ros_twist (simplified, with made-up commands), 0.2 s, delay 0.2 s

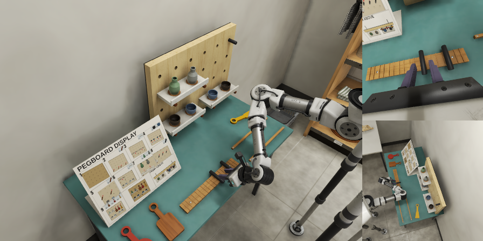R 622 211 816, 68 -20 -71, -28 -96 0, 32. Base. Camera 481 894 1801, 34 -63 -70, -88 -48 1

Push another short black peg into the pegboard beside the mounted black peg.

twist: {linear: {x: 0.000, y: 0.000, z: 0.000}, angular: {x: 0.00, y: 0.00, z: 0.00}}
gripper: {position: 0.032}
cmd_vel: {linear: {x: 0.000, y: 0.000}, angular: {z: 0.00}}
